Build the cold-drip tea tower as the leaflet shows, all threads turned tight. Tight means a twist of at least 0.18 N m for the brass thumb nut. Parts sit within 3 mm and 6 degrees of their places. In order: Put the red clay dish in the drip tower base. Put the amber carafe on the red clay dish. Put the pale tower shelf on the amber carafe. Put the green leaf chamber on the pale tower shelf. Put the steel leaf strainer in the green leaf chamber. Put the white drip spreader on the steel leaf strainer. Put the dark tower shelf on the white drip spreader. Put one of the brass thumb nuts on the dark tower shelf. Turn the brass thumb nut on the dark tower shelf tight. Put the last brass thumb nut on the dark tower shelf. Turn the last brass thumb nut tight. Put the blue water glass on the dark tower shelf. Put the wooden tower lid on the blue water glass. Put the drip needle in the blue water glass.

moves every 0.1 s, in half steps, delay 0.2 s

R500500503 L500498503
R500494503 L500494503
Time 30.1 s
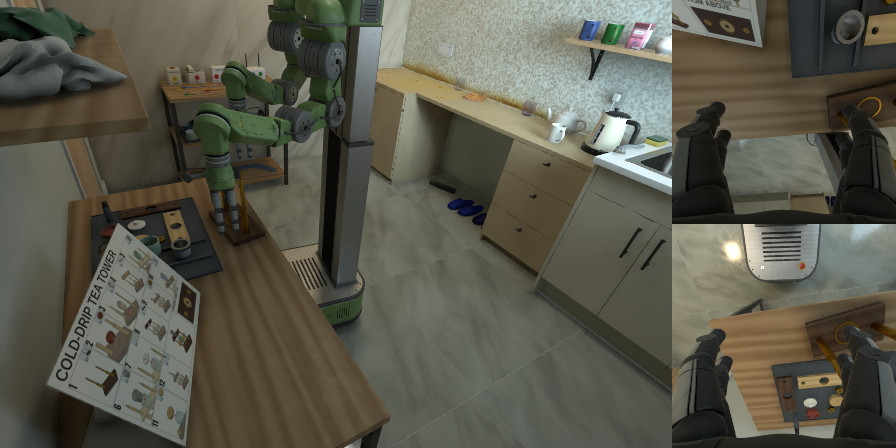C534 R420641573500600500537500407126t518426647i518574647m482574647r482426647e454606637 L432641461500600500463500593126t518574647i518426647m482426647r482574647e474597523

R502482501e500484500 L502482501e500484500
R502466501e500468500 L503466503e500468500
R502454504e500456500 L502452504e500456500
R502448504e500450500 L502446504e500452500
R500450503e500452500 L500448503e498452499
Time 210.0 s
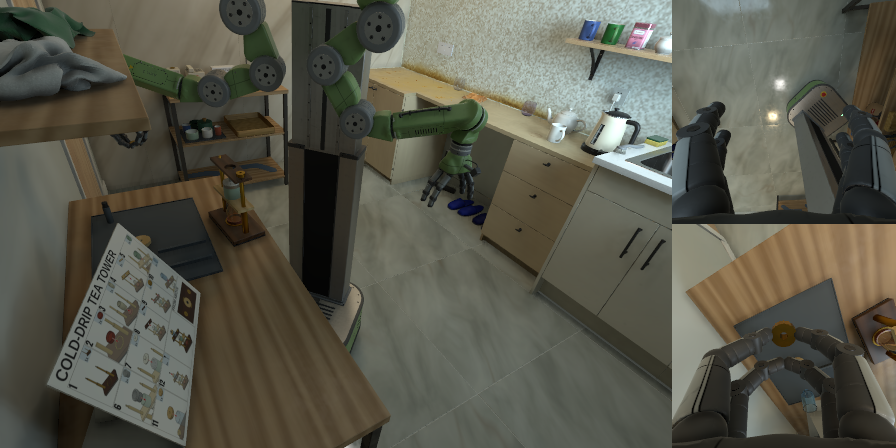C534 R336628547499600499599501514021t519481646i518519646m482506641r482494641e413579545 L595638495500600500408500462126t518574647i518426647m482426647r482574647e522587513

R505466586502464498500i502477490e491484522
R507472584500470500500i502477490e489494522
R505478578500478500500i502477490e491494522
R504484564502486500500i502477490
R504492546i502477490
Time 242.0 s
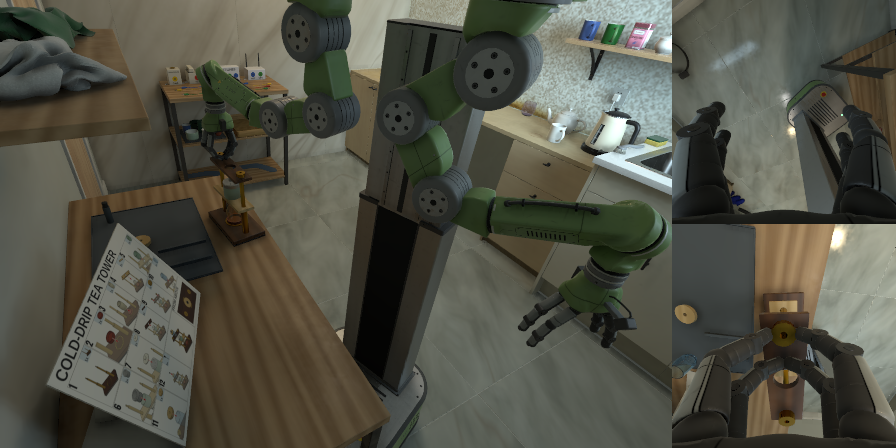C534 R411633536500600500591500541022t518481646i518519647m482506642r482493642e469581487 L620638366500600500400500498126t518574647i518426647m482426647r482574647e558587409

R484500503501618502500
R485500506501618502500
R489498509498616501500
R490498513498616501500
R494500516500618500500
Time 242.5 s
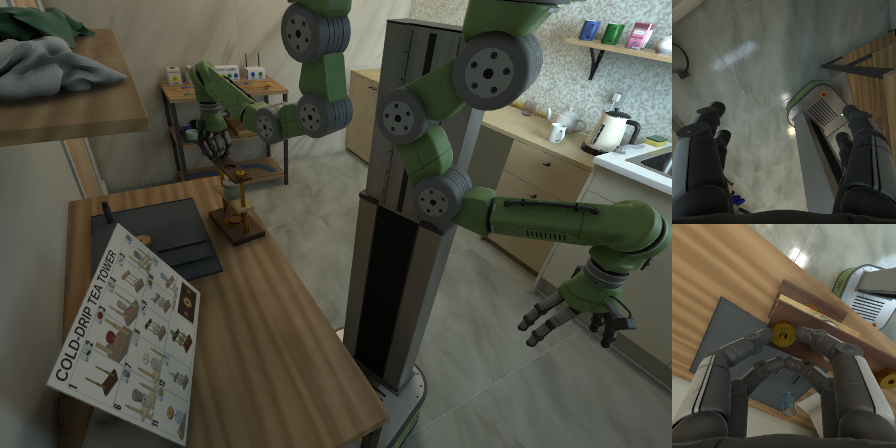C534 R406633536500600500578500438022t518481646i518519647m482506642r482493642e465586489 L620638366500600500400500498126t518574647i518426647m482426647r482574647e558587409

R496498517500618500500
R501498517500618500500
R505500517500618500500
R509500516500618500500
R513498514500618500500
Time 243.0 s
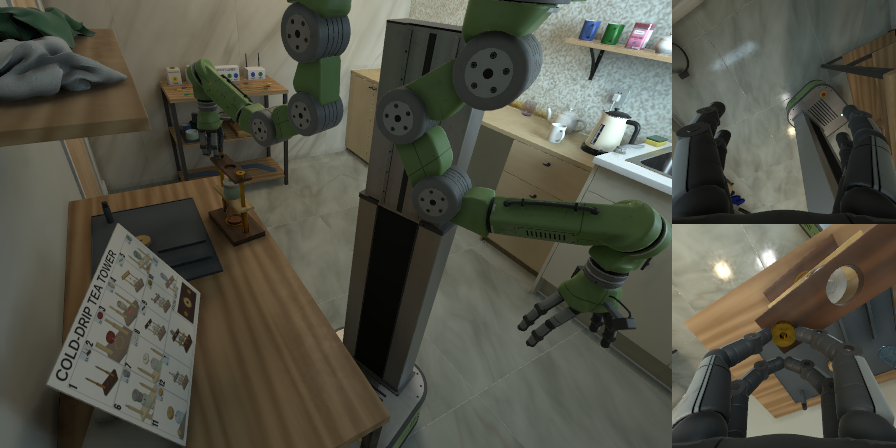C534 R405633541500600500481500402022t518481647i518519647m482506642r482493642e462590493 L619638366500600500400500498126t518574647i518426647m482426647r482574647e558587409

R516498511500618500500
R518498507500616500500
R519498505500618500500
R520500500500618500500
R520498496500618500500e512506493
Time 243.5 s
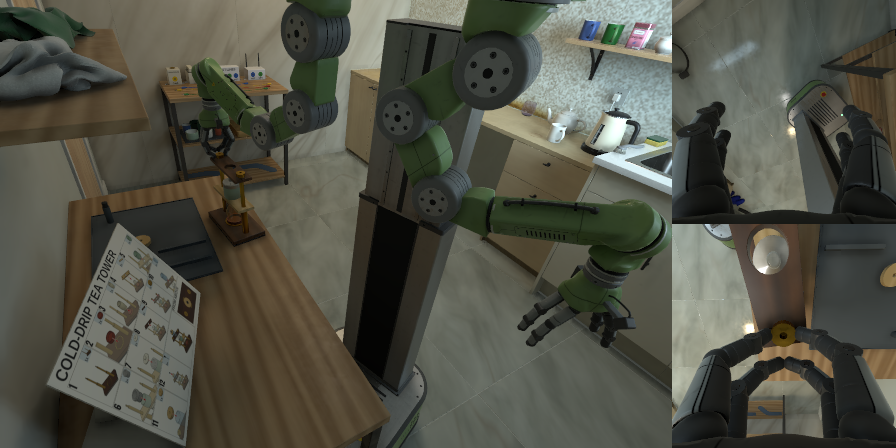C534 R408633544500600500404500472022t518481646i518519647m482506642r482493642e462594495 L619638366500600500400500498126t518574647i518426647m482426647r482574647e558587409

R518498492500616500500e515498489
R517500488500618500500e514498487
R516498487500616500500e514498487
R512498486500602500500e510504489
R507500486500584500500e508508492
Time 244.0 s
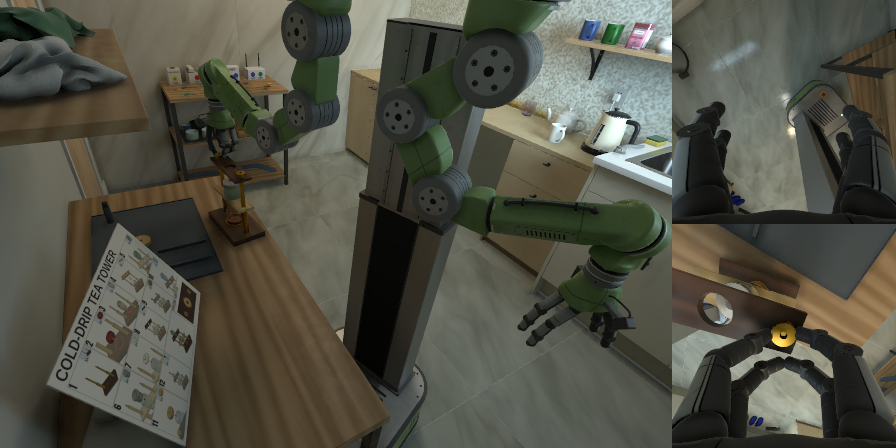C534 R412633543500600500431500572022t518481646i518519647m482506642r482493642e466594492 L620638366500600500400500498126t518574647i518426647m482426647r482574647e558587409

R505498491500550500500
hold
hold
hold
hold
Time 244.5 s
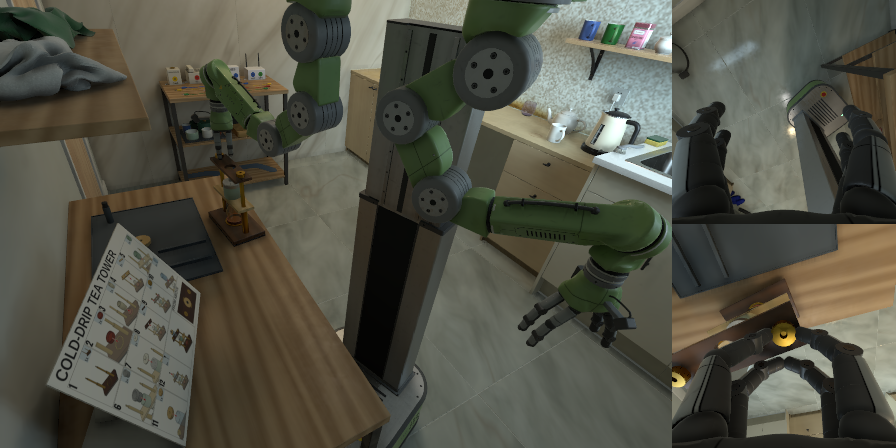C534 R414633541500600500475500597021t518481646i518519647m482506642r482493642e467595491 L620638366500600500400500498126t518574647i518426647m482426647r482574647e558588409

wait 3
Rt500506498i500491497m500498499r500502499
R502498499500498500500t500501500i500499500m500499500r500501500
R502498499500494500500t500499500i500501500m500501500r500499500
R500498500500488500500t500498500i500501500m500502500r500498500
R499498503500466500500t500498500i500502500m500503500r500497500
R497498508500440500500t500497500i500502500m500503500r500497500
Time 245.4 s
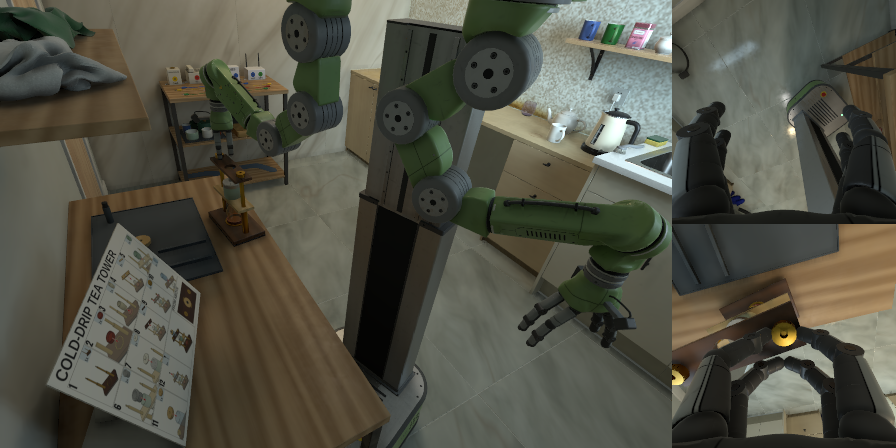C534 R414633541500600500470500595025t518480647i518521647m482507642r482492642e467595491 L620638366500600500400500498126t518574647i518426647m482426647r482574647e558588409

R493500509500412500500t500495499i500506499m500512502r500488502
R490498511500394500500t500496499i500504499m500514503r500487503
R487498510500384500500t500497500m500513504r500488504
R485498506501382502500i500501500m500508502r500492502
R483498501501382502500m500505501r500495501
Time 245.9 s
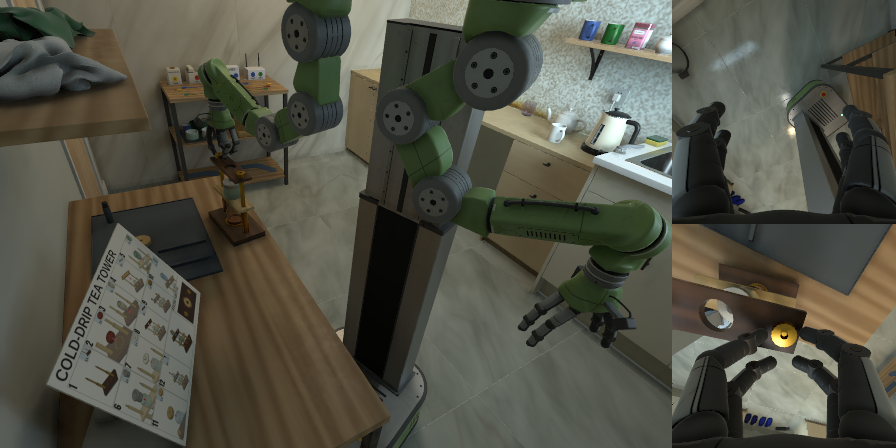C534 R411633544500600500410501543035t518474646i518526646m482521645r482479645e465591493 L620638366500600500400500498126t518574647i518426647m482426647r482574647e558588409

R483498496502382499500
R484498494502384499500
R487500490500384500500
R488498488500382500500e499478494
R492498486500382500500
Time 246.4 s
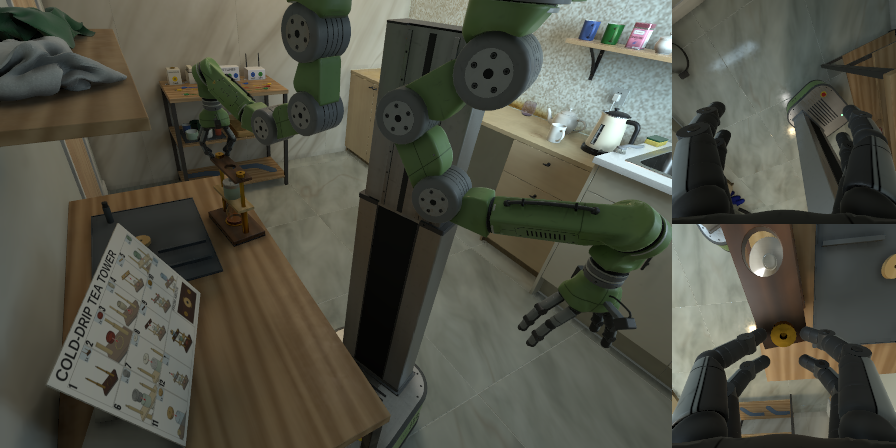C534 R407633543500600500421500439036t518474647i518526646m482526646r482475646e463587493 L620638366500600500400500498126t518574647i518426647m482426647r482574647e558588409

R495498483500384500500
R498500481500384500500
R501498482500382500500
R505498482500382500500
R510498483500384500500
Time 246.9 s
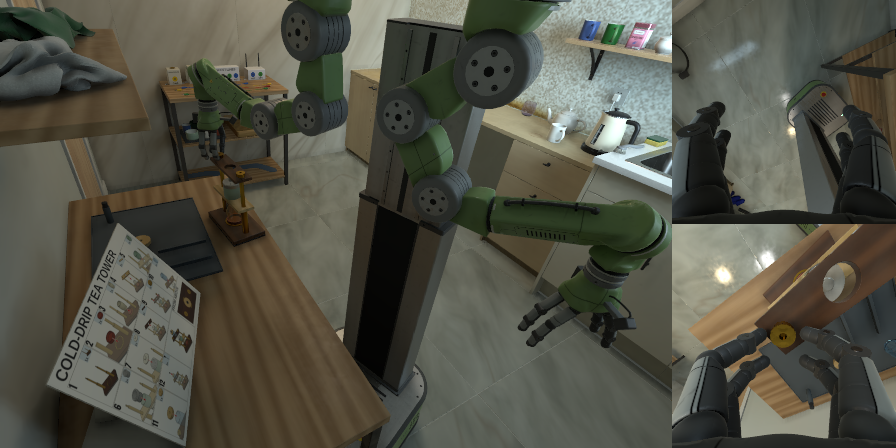C534 R405633539500600500518500402036t518474647i518526646m482526646r482474646e464582491 L620638366500600500400500498126t518574647i518426647m482426647r482574647e558587409

R513498484502384499500
R514500487500382500500 L502500499
R516500491500382500500e517478488
R520498496500382500500
R519498498500382500500
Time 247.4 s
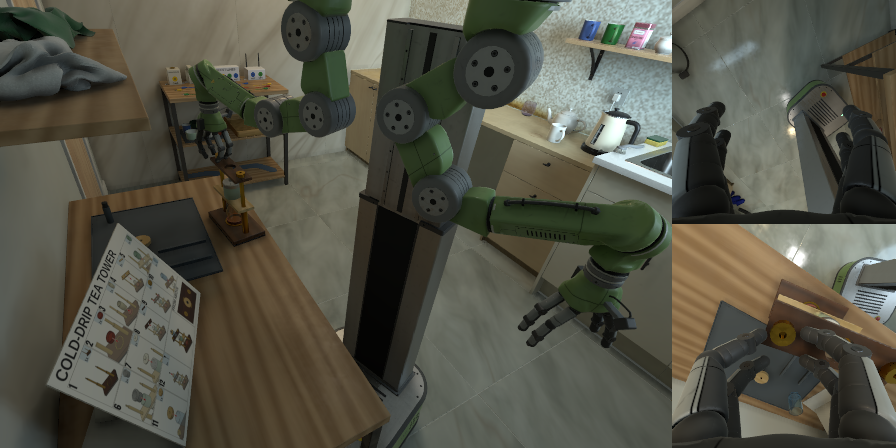C534 R408633535500600500596500470036t518474647i518526646m482526646r482474646e468578487 L620638366500600500400500498126t518574647i518426647m482426647r482574647e558587409

R519500503500384500500e511498495
R518500507502384499500e508508499
R516500511502382499500e506504499
R512498512500384500500e502498504
R509498511500398500500e500498504
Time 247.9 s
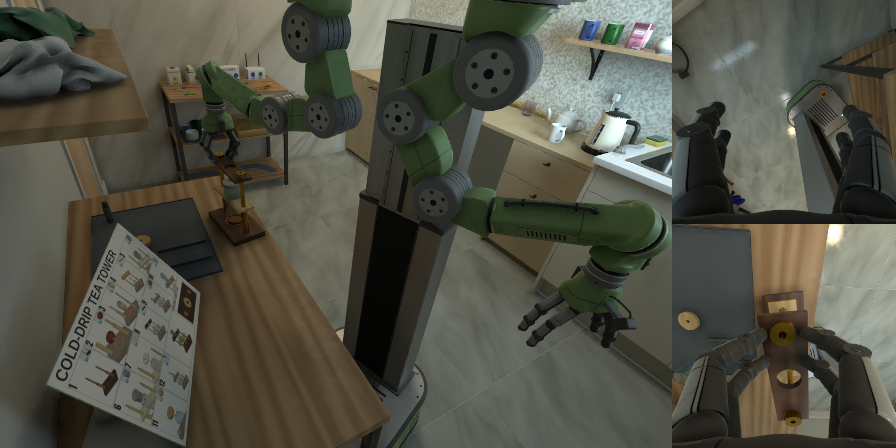C534 R413633537500600500570500571036t518474647i518526646m482526646r482474646e471577486 L620638366500600500400500498126t518574647i518426647m482426647r482574647e558588409

R507500510500416500500
R503498507500450500500
R502498504500482500500
hold
hold
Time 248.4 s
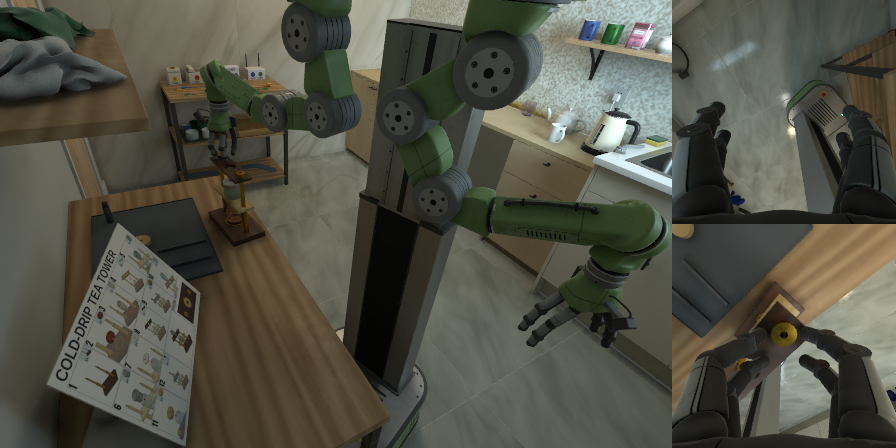C534 R414633539499600500516500599036t518474647i518526646m482526646r482474646e471576487 L620638366500600500400500498126t518574647i518426647m482426647r482574647e558587409

R501500497t500503500i500498500m500498500r500502500
R501500497500502500500t500508500i500492500m500493500r500507500
Rt500512500i500488500m500489500r500511500
R500500500500504500500t500501500i500498500m500499500r500501500
R500500500500506500500t500504498i500493497m500494498r500506498
R501500497500510500500t500508496i500487495m500490496r500510496
R499500494500532500500t500512496i500485494m500486495r500514495
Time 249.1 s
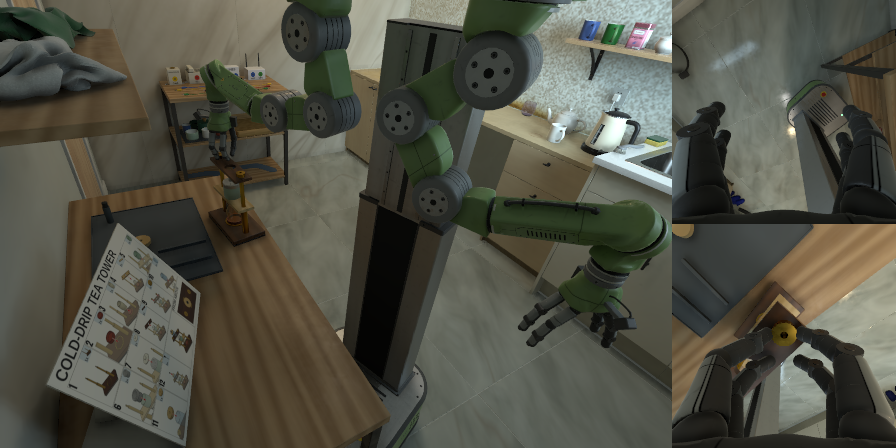C534 R414633539499600500518500598024t518480647i518520647m482519646r482481646e471576487 L620638366500600500400500498126t518574647i518426647m482426647r482574647e558587409

R498498490500560500500
R494498487500588500500t501512496i500484495m500493498r500507498
R492498486500606500500
R488498488500616500500
R485498491500616500500t500512496i500484494
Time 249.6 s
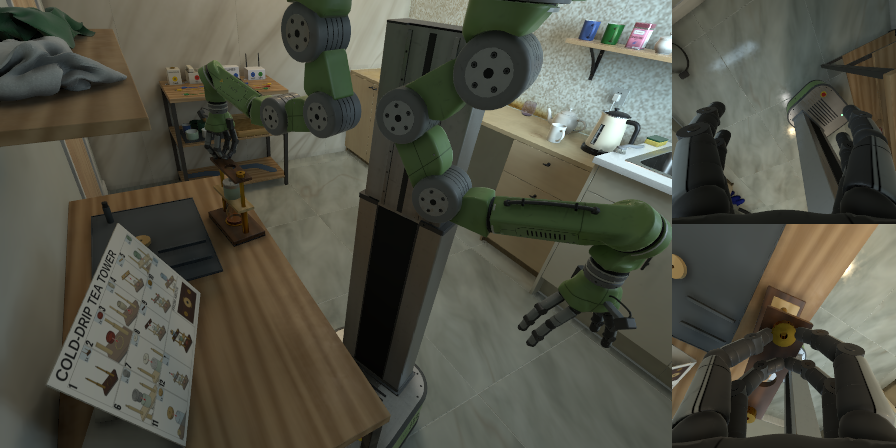C534 R413633537500600500565500576021t518482646i518519646m482507642r482493642e470579486 L620638366500600500400500498126t518574647i518426647m482426647r482574647e558587409

R485498496500616500500
R484498498501618502500
R484500503501618502500
R485498506499618503500
R489498509498616501500
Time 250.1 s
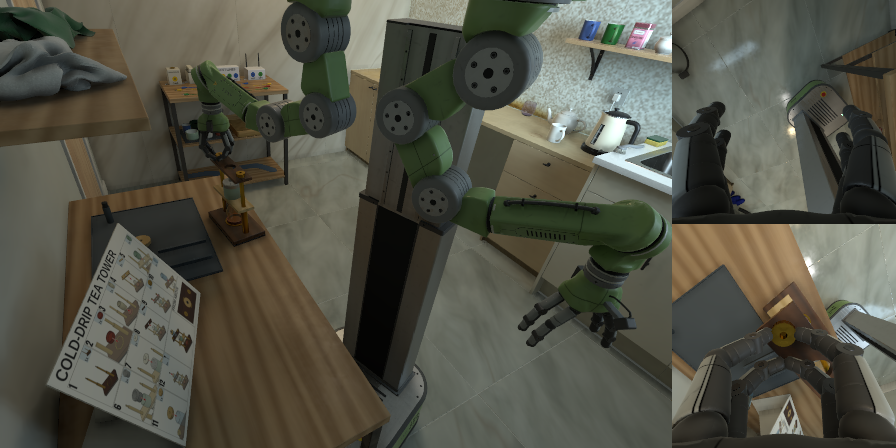C534 R408633535500600500598500478021t518482646i518518646m482507642r482494642e467584488 L620638366500600500400500498126t518574647i518426647m482426647r482574647e558587409

R490500513500616500500
R493498514500618500500
R497498514500614500500
R500500515500602500500
R503498512500584500500
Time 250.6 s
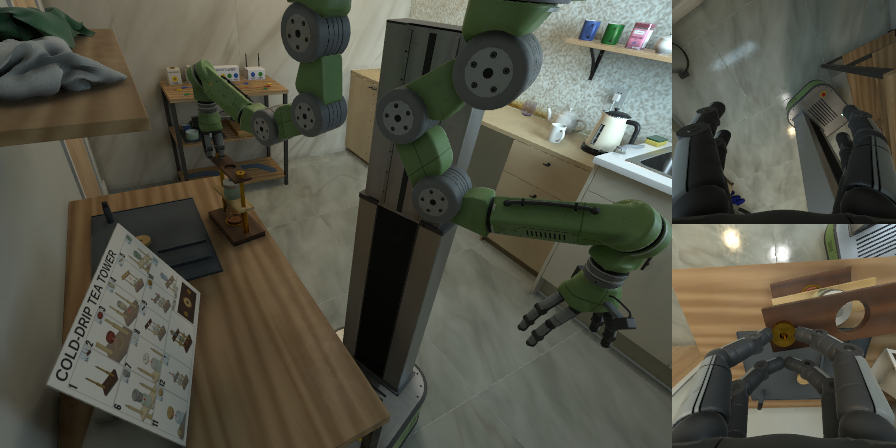C534 R405633539500600500526500404021t518482647i518518646m482507642r482494642e463588491 L619638366500600500400500498126t518574647i518426647m482426647r482574647e558587409

R504498505501550502500
R503498501
R504498498500502500500
hold
hold
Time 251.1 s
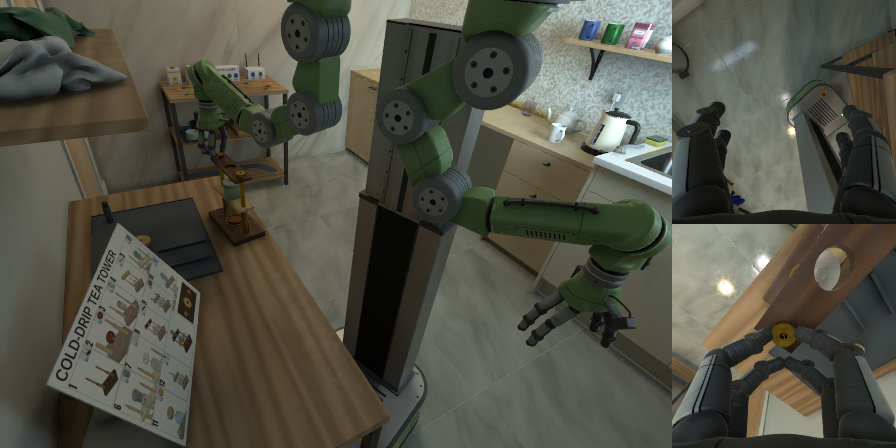C534 R405633541500600500476500403021t518482647i518518646m482507642r482494642e462590493 L620638366500600500400500498126t518574647i518426647m482426647r482574647e558587409

hold
R502498499500510500500t500519492i500475489m500488494r500511494
R503498503500526500500t500522489i500471486m500484491r500516491
R504498505498536501500t500524489i500469485m500482491r500518491
R506498504498538501500m500483491r500517491
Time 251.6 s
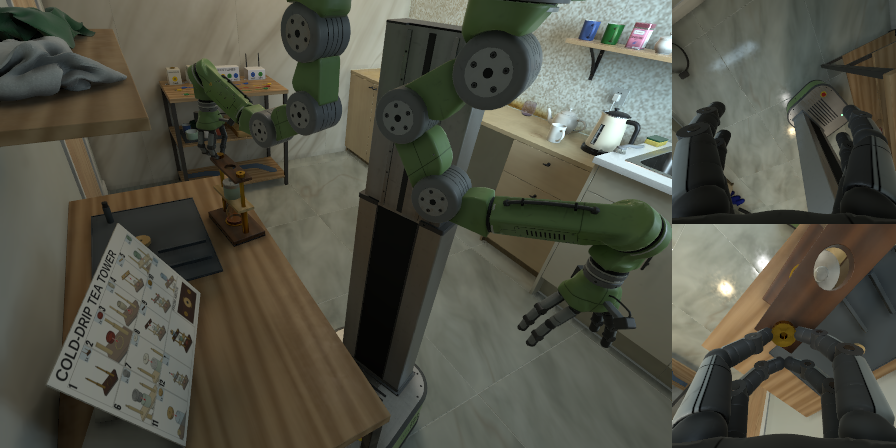C534 R405633541500600500471500404020t518482647i518518646m482506642r482494642e462590493 L620638366500600500400500498126t518574647i518426647m482426647r482574647e558587409

R505498502500538500500i500468485
R505498502500540500500
R505498502500540500500t501522490i500469486m500484492r500516492
R505498502500538500500
R505498502500538500500
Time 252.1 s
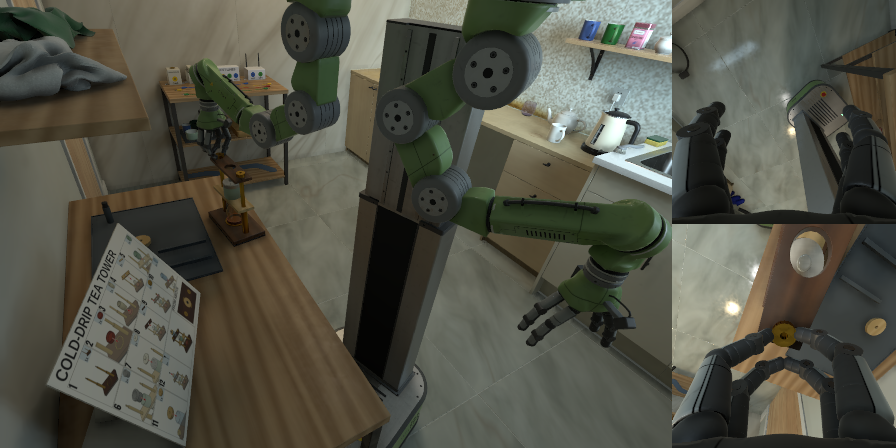C534 R406633543500600500439500421019t518483646i518518646m482505642r482495642e462591494 L620638366500600500400500498126t518574647i518426647m482426647r482574647e558587409

R507498501500540500500i500471486m500485492r500514492
R507498501501540502500t500521491i500471487m500486492
R507498501500538500500
R506498499500538500500t500520491i500472487m500487493r500513493
R506500499500538500500
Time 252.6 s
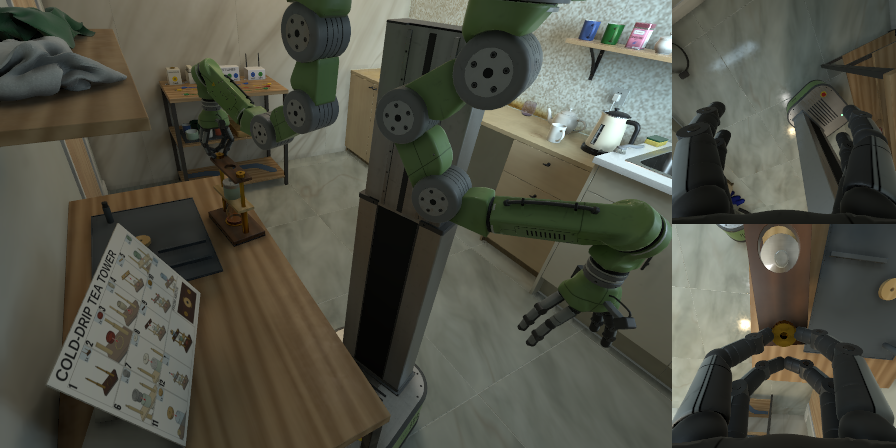C534 R407633544499600500415499448019t518483646i518518646m482505642r482495642e462592494 L620638366500600500400500498126t518574647i518426647m482426647r482574647e558587409

R506498499500540500500t501520492i500473488r500512494
R506498499500540500500m500488494
R508500499500540500500
R508498499500540500500
R499498498500494500500t501519492i500474489m500489494r500511494
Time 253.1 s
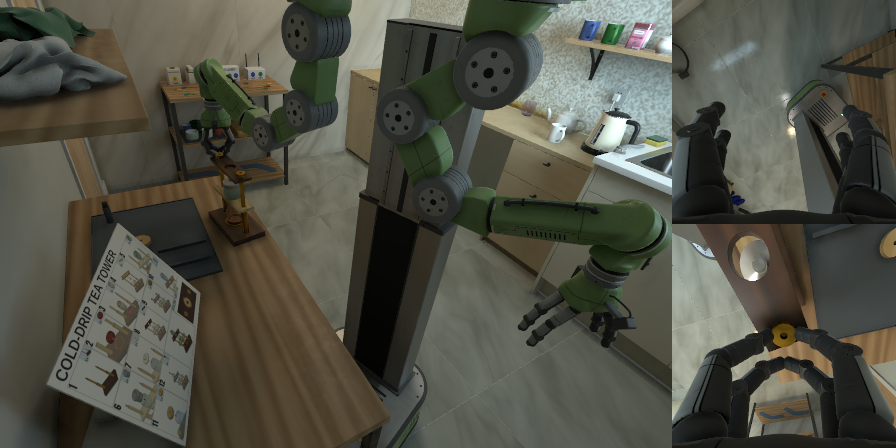C534 R408633544500600500402500481020t517483647i518518646m482505642r482495642e463594494 L620638366500600500400500498126t518574647i518426647m482426647r482574647e558587409

hold
hold
hold
hold
R504498498500516500500t500518492i500475489m500490495r500510495
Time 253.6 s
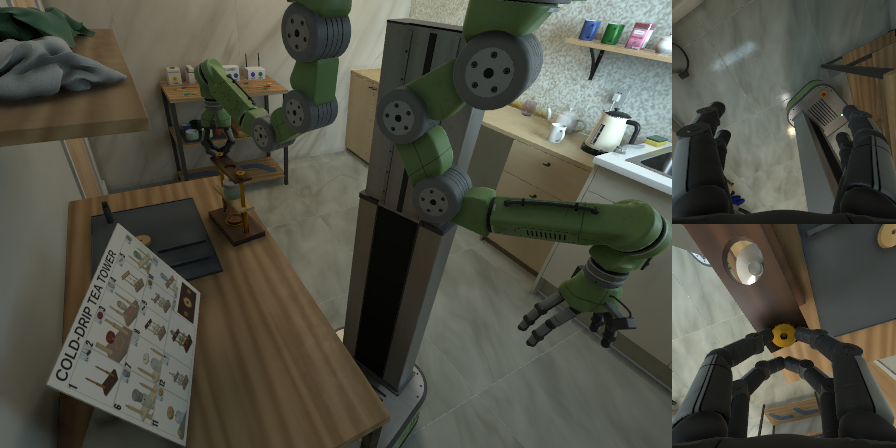C534 R408633544500600500402500482020t518483647i518518646m482506642r482495642e463594495 L620638366500600500400500498126t518574647i518426647m482426647r482574647e558587409

R506498499500530500500i500476490
R506498499500536500500m500491495r500509495
R506498499500536500500t501517493r500509496
R504498498500524500500
hold
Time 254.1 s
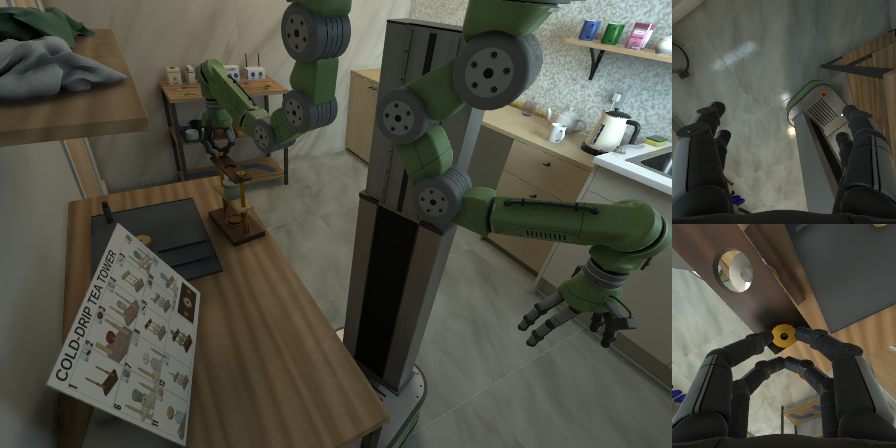C534 R410633544500600500400500505020t517483647i518519647m482506642r482494642e463595494 L620638366500600500400500498126t518574647i518426647m482426647r482574647e558587409

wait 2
Ri499477491m500491496
hold
Rt502517493i499477491r500509496
Ri499477491
Ri499477491r500508496
R501500497i498477491
Ri498477491m500492496
R501500497500510500500i498477491
R504500498500526500500i498477491
R504500498500528500500i498477491
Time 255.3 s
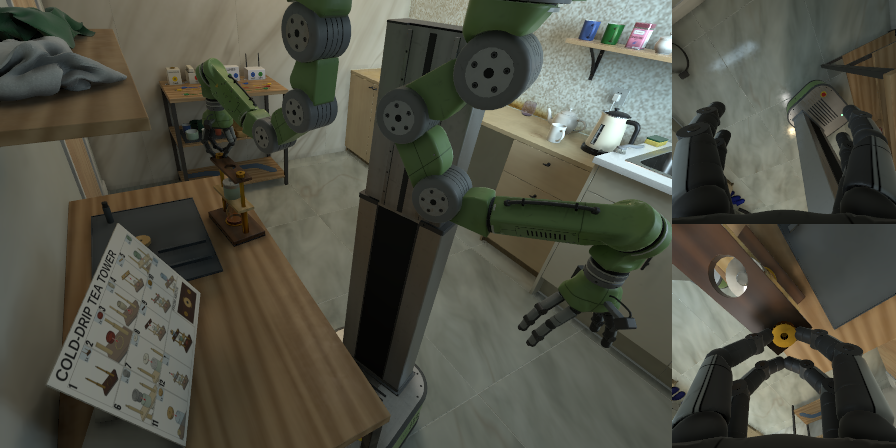C534 R410633544500600500401500511020t517482647i518519647m482506642r482494642e463595494 L620638366500600500400500498126t518574647i518426647m482426647r482574647e558587409

Ri498477491
R501500497500506500500i498477491
Ri498477491
Ri498477490
Rt501509497i499488496m500496498r500504498
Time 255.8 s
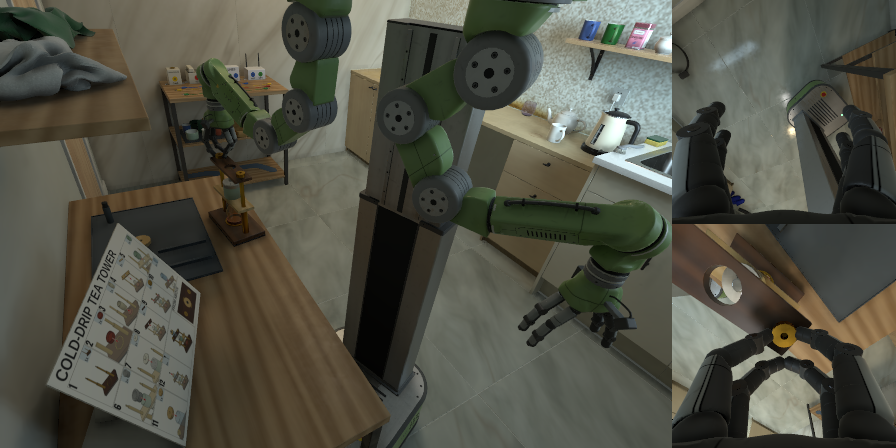C534 R410633544500600499403500522021t517482647i518519647m482506642r482494642e463595494 L620638366500600500400500498126t518574647i518426647m482426647r482574647e558587409

Rt500501500i500499500m500499500r500501500
Rt500499500i500501500m500501500r500499500
Rt500499500i500501500m500502500r500498500
R500498500t500498500i500502500m500502500r500498500
Rt500498500i500502500m500503500r500497500
Rt501492499i500508499m500513502r500487502
Rt501487499i500512499m500520503r500479503
Rt501484499i500516499m500525503r500475503
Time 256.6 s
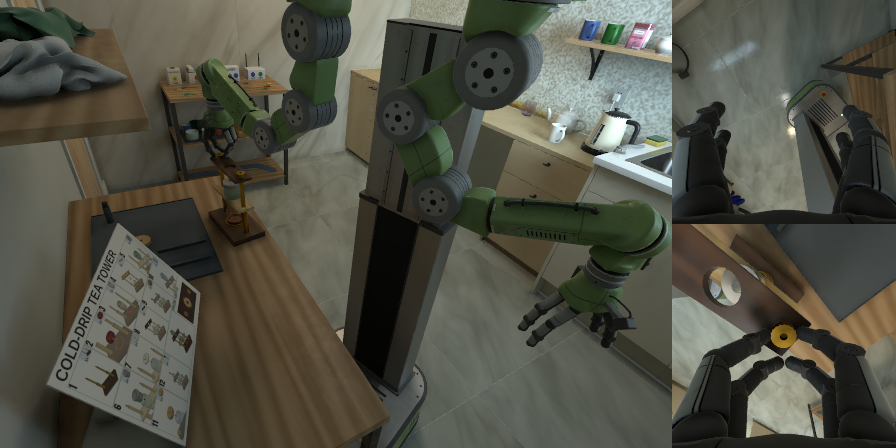C534 R410633544500600499403500523028t517478647i518522647m482510643r482491643e463595494 L620638366500600500400500498126t518574647i518426647m482426647r482574647e558587409

Rt501486500i500515500m500522502r500478502
Rt501492500i500509500r500485501
Rm500508500
hold
Rm500502500
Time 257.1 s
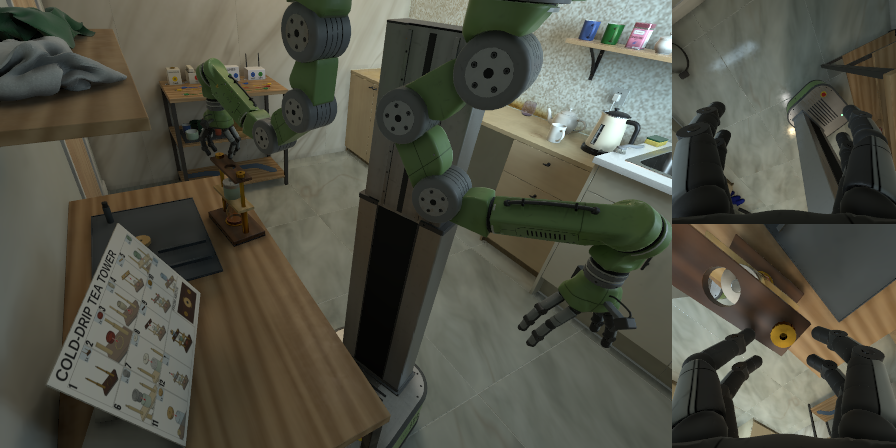C534 R410633544500600499403500523065t519459647i518541647m482538646r482461647e463595494 L620638366500600500400500498126t518574647i518426647m482426647r482574647e558587409

hold
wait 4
Re503494497
R502488499
R502470499e500476500
R500454496e499464498
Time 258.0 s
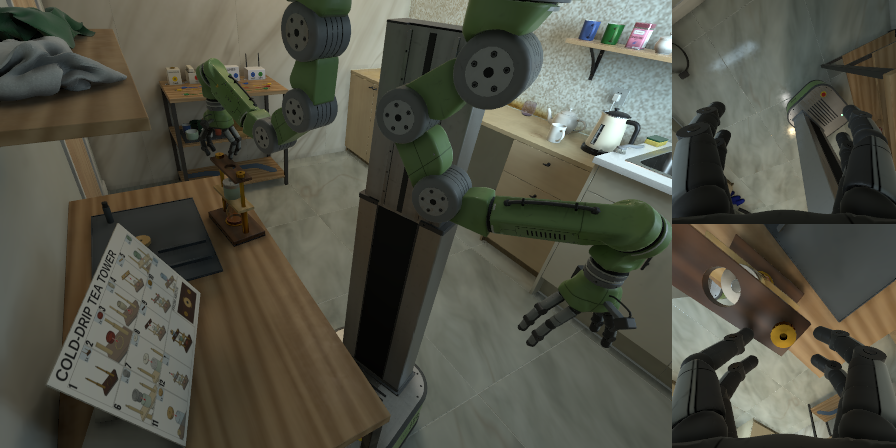C534 R410632544500600499403500523066t519459647i518541646m482541646r482460647e463594494 L620638366500600500400500498126t518574647i518426647m482426647r482574647e558587409

R495442489e498452496
R487440475e496448491
R475446458500498500500e495450483
R463458440500496500500e492458477
R454470424500494500500e492464471
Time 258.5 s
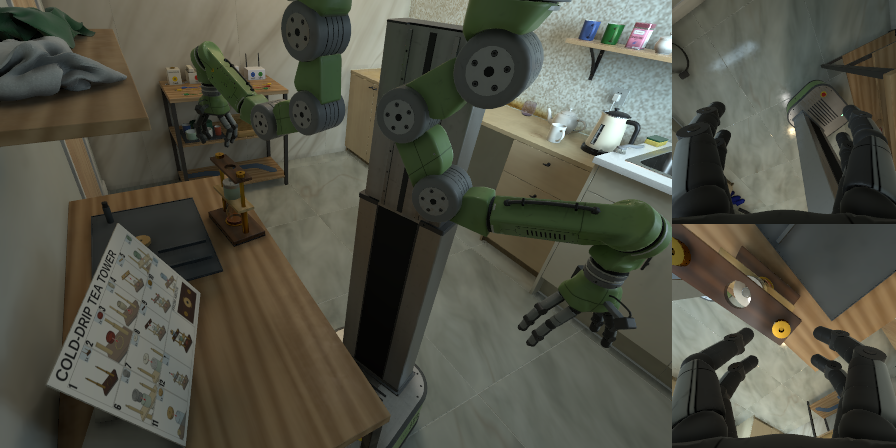C534 R407619539500600500403500523066t519459647i518541646m482541646r482459647e463582492 L620638366500600500400500498126t518574647i518426647m482426647r482574647e558587409

R450486415500494500500e490472467
R449500411500494500500e490482467
R449514411500494500500e485498471
R449526413498492501500e484510472
R453536416499492503500
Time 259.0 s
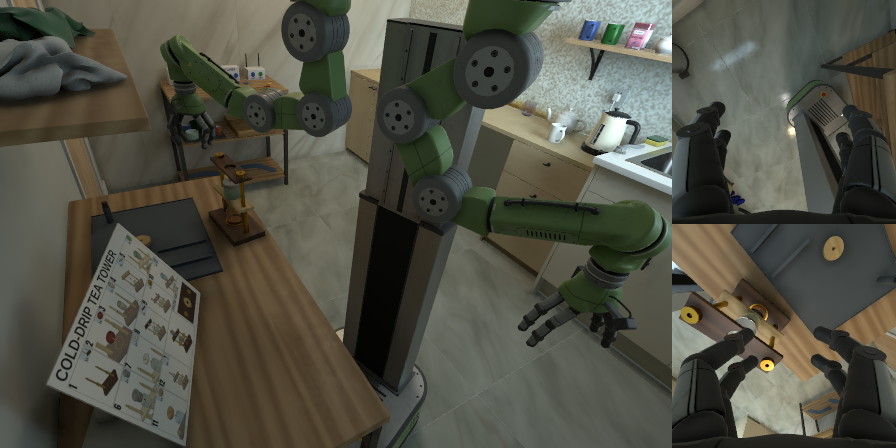C534 R394616517500600501402500517066t519459647i518541646m482541646r482459647e459576484 L620638366500600500400500498126t518574647i518426647m482426647r482574647e558587409

R456542419499494503500
R458548422498494501500
R459554424498492501500
R459558426501492502500
R462560427501494502500
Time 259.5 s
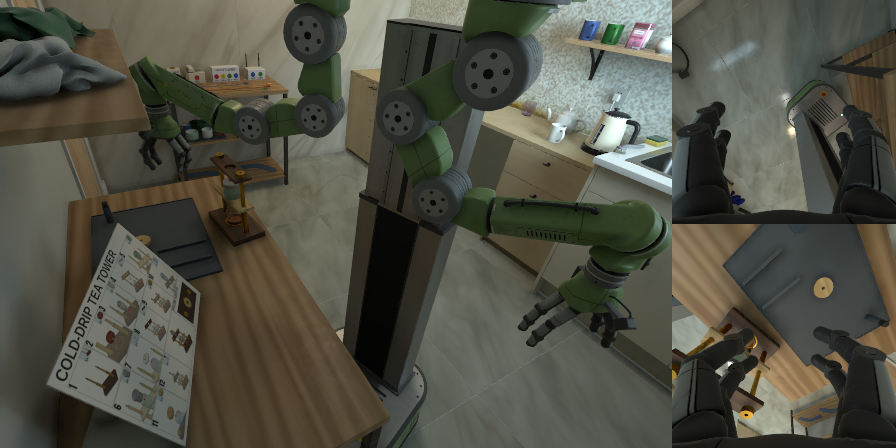C534 R381629495501600500401501511066t519459647i518541646m482541646r482459647e454583478 L620638366500600500400500498126t518574647i518426647m482426647r482574647e558588409

R462560427499494503500
R464560426499492503500
R465560424499492503500
R467556423499492503500
R472554421499494503500
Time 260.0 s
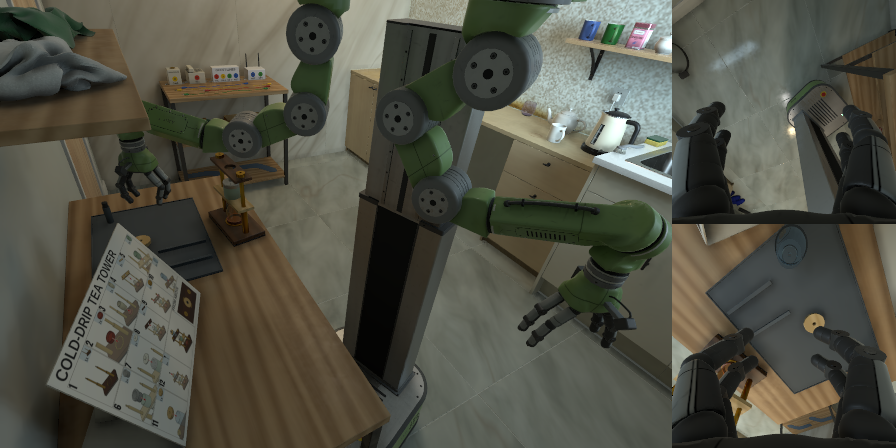C534 R370645475501600501400501504066t519459647i518541646m482541646r482459647e447588471 L619638366500600500400500498126t518574647i518426647m482426647r482574647e558588409

R478554420499494503500
R486550423499494503500
R495544433
R502536449499498503500
R505526465
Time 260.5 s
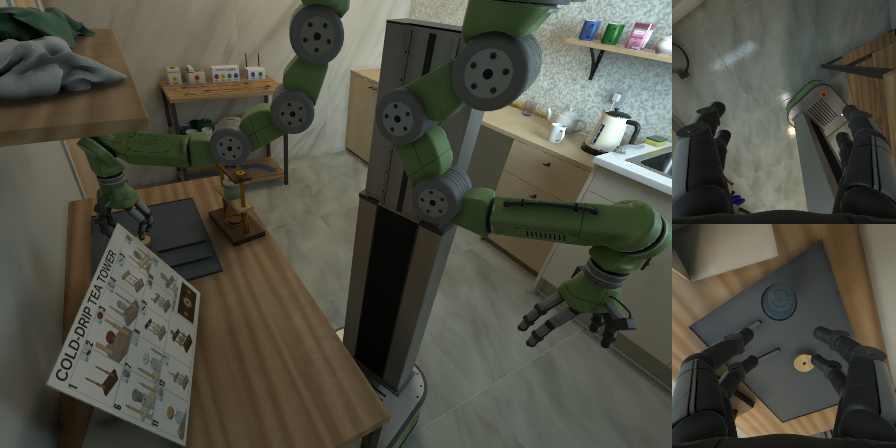C534 R365660454500600501400500499066t519459647i518541646m482541646r482459647e441589463 L619638366500600500400500498126t518574647i518426647m482426647r482574647e558588409

R506514480
R505506491
hold
hold
hold
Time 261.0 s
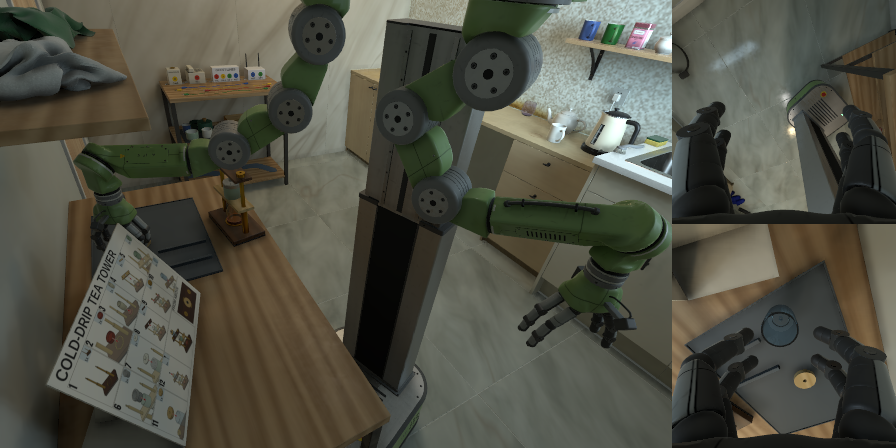C534 R366664448500600501400500499066t519459647i518541646m482541646r482459647e441590461 L620638366500600500400500498126t518574647i518426647m482426647r482574647e558588409

hold
hold
R503496503
hold
R503498503
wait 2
R505514496499498498500
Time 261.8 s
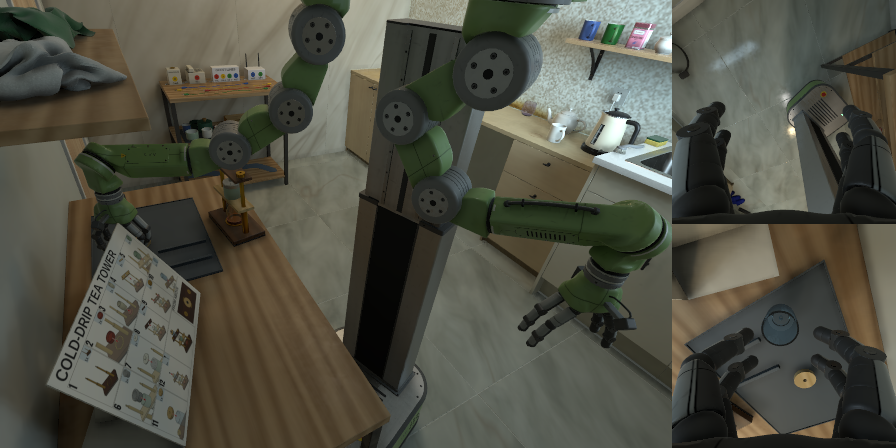C534 R366664449499600500400499499066t519459647i518541646m482541646r482459647e441590461 L620638366500600500400500498126t518574647i518426647m482426647r482574647e558588409

R508530492499496498500
R508542492
R507546495
R506542498498498501500
R503530501
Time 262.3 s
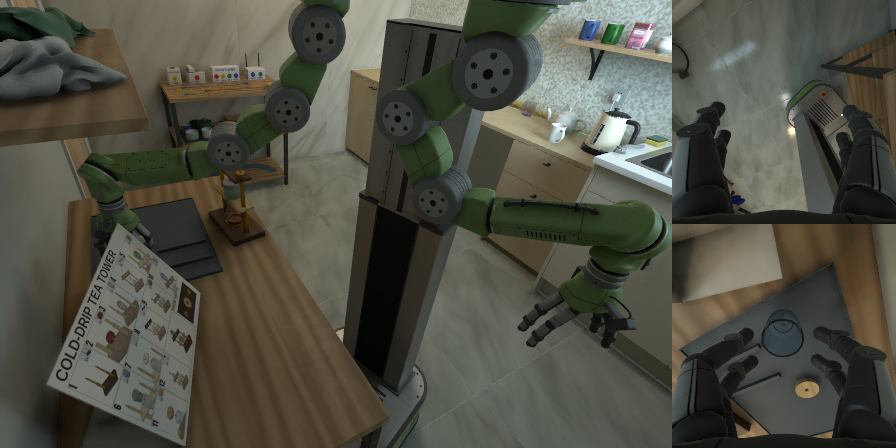C534 R367673447501600500400501497066t519459647i518541646m482541646r482459647e440591460 L619638366500600500400500498126t518574647i518426647m482426647r482574647e558588409

R503524503
R503518501
R502510499
hold
hold
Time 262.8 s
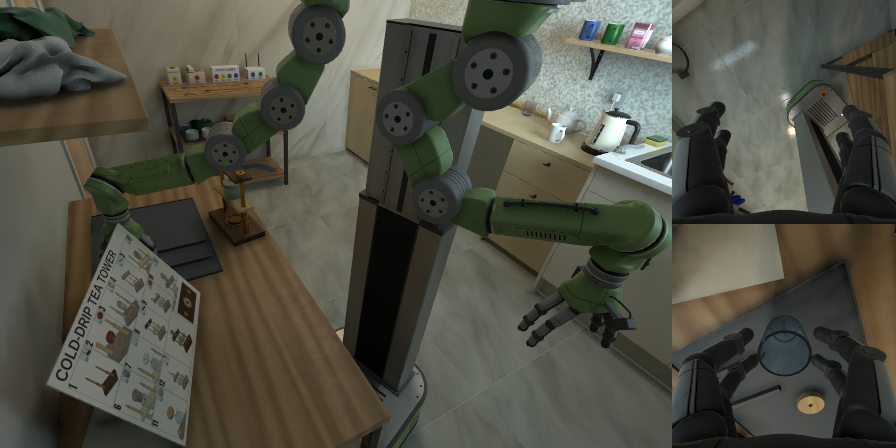C534 R367679447501600500400501496066t519459647i518541646m482541646r482459647e439591460 L619638366500600500400500498126t518574647i518426647m482426647r482574647e558588409

R503498501
Rt500503500i500497500m500497500r500503500
Rt500508500i500492500m500492500r500508500
Rt500512500i500488500m500488500r500512500
Rt500512500i500488500m500488500r500512500
Rt500511500i500488500m500488500r500511500
Rt500502499i500496499m500496499r500504499
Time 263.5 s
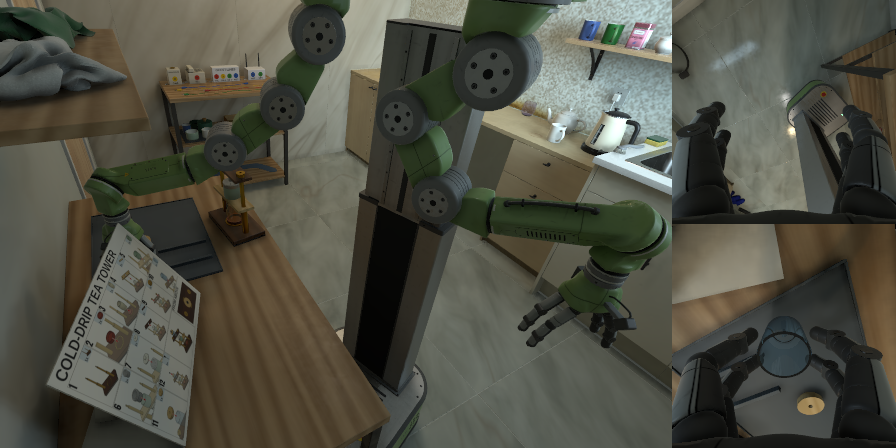C534 R367679447500600499400500496049t519468647i518533647m482533647r482468647e439591460 L619638366500600500400500498126t518574647i518426647m482426647r482574647e558588409

Rt500505498i500490497m500490497r500510497
Rt500510496i500484495m500484495r500516495
R503494501r500517495
R501480502
R499464503
